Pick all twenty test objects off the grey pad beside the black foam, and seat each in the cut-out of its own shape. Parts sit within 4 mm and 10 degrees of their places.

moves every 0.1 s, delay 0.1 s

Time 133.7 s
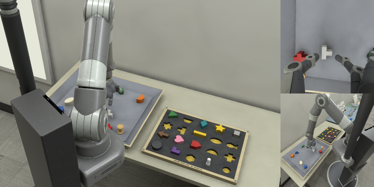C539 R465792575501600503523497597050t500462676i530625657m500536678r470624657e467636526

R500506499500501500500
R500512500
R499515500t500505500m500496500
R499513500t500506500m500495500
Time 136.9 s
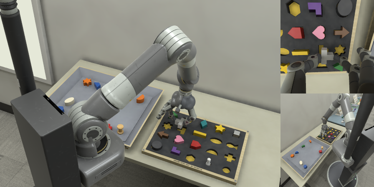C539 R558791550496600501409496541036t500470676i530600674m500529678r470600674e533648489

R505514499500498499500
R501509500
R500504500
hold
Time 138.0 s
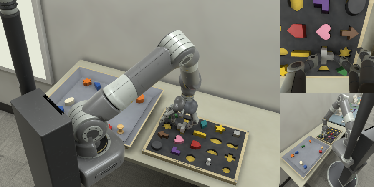C539 R559795550497600501408497539036t500470676i530600674m500529678r470600674e535651491

R501506500
R500507500
R500506500
R500506500
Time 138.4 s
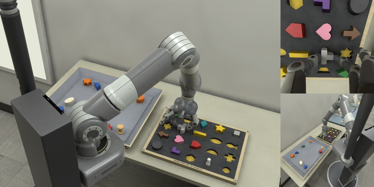C539 R559798550497600501408496539036t500470676i530600674m500529678r470600674e535653492

R500504500
R500502500
hold
hold
hold
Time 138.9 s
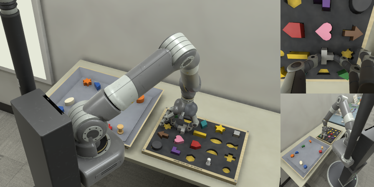C539 R559800550497600501408497539036t500470676i530600674m500529678r470600674e536654492

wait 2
R499501500t500502499m500496499
Rt500501500m500499500
Rt500498500m500502500
R500501500t500497500m500503500
R500499500t500496500m500504500
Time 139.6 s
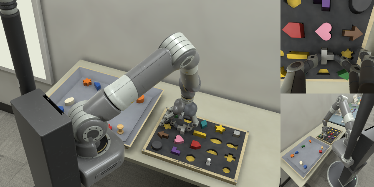C539 R559800550497600501408497539039t500469676i530600674m500531678r470600674e536654492

R500495500t500499500m500499500
R499487501t500491500i500508496m500507500r500508495
R497481503t500489500i500515491m500509500r500515490
R490479509500501500500i500518488r500518488
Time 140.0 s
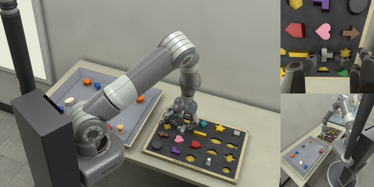C539 R559795551497600502408497539051t500463676i530606671m500537678r470606670e534650491

R481482516500502500500i500516489r500516489
R471489525500503500500i500511491r500511492
R462496532499504500500i500507494r500506495
R458499537499505500500t500499500r500503497
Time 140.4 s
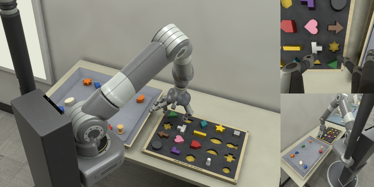C539 R547789561497600501410497543061t500457676i530621661m500541678r470623659e527647498

R455500539500505500500i500505496
R454500538500504500500i500505496
R455499539500504500500
R455500539501505500500i500503497
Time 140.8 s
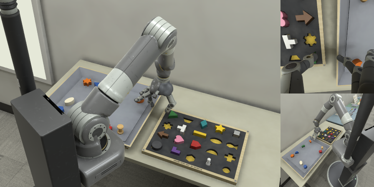C539 R527789579497600501413497550062t500456676i530623658m500542678r470624657e518648512

R455501539501505500500
R454500539500504500500
R454499539500504500500
R454500538501505501500
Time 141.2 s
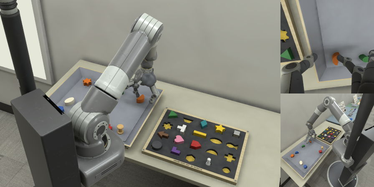C539 R507789598498600501417497556062t500456676i530625657m500542678r470624657e507653525

R455500538501505501500
R456500538501504500500
R457500537501504500500
R463501532500504500500
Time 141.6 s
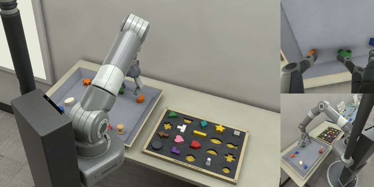C539 R487789615497600502422497562062t500456676i530625657m500542678r470624657e495660536

R471503525500503500500
R481505516
R490506509
R496504503501500500500
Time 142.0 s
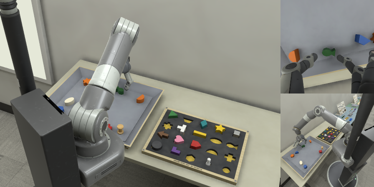C539 R478792624497600501423497564062t500456676i530625657m500542678r470624657e489666542

R499502501
hold
hold
hold
R501503499
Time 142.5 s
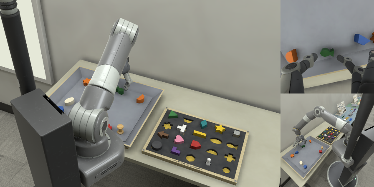C539 R478792624497600502423497564062t500456676i530625657m500542678r470624657e489667542

R501506499
R500512499
R500515500t500504500m500495500
R500514500t500505500
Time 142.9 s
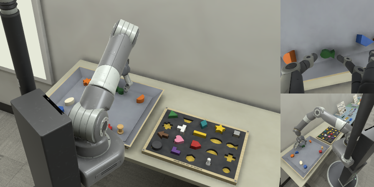C539 R478797624497600502423497564061t500457676i530625657m500541678r470624657e489669543

R500509500m500495500
R500504500t500505500m500494500
Rt500505500m500494500
Rt500505500m500494500
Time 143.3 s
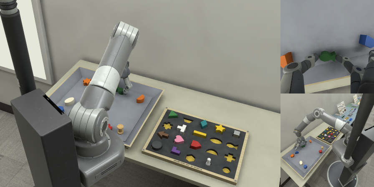C539 R478800624497600502423497564050t500462676i530625657m500535679r470624657e489671544

Rt500502500i500499501m500496499r500499501
R500497500t500504499i500493506m500492498r500496504
R500494500r500493506
R501486499500501500500t500506499i500492506m500491498r500492506
R503480498500502500500i500492506r500492506
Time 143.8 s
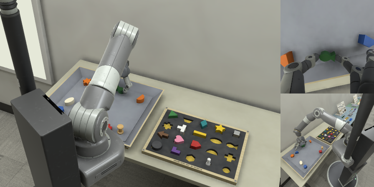C539 R478796624497600502424497565049t500462676i530618662m500534678r470618662e489669543

R509477493500505500500i500492506r500492506
R518478487500510500500i500492505r500492505
R531484480500517500500i500492505r500492505
R541493473500524500500i500492505r500492505
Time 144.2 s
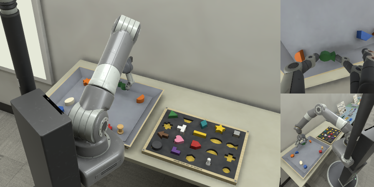C539 R486787618498600503435497576049t500462676i530608669m500534678r470609669e492659537

R549498467500528501500i500492505r500493504
R554499464499530501500r500493504
R556499463499531500500e522485479
R556500463499532500500e520487479
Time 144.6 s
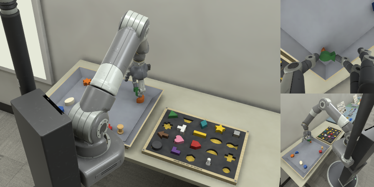C539 R509787602499600504476496597048t500462676i530601674m500534678r470601673e501651527

R556500462499532500500
R555499463499531500500
R555500463500531500500
R556500463500531500500
